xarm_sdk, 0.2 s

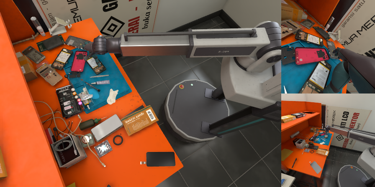R 892 127 823, 1 4 -100, 81 -59 -1, 93, tips 14 -36 107, 21 129 101, 4 129 105, -14 126 104, -32 115 88. Camera 527 648 1670, 2 -41 -91, -96 -25 9
arm.set_servo_cartesian([892.2, 127.2, 823.2, -179.4, -2.2, 53.6])
arm.set_gripper_position(850)
arm.move_thumb(13.9, -36.0, 106.7)
arm.move_index(21.2, 129.4, 100.5)
arm.move_middle(4.3, 129.5, 105.5)
arm.move_ring(-14.2, 126.4, 103.6)
arm.move_little(-32.4, 114.5, 88.3)

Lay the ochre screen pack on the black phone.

arm.set_servo_cartesian([892.2, 127.7, 823.6, -179.4, -2.2, 53.6])
arm.move_thumb(14.6, -37.0, 105.0)
arm.move_index(21.1, 128.3, 100.8)
arm.move_middle(3.9, 129.9, 104.8)
arm.move_ring(-12.7, 130.8, 101.2)
arm.move_little(-29.9, 118.1, 84.2)
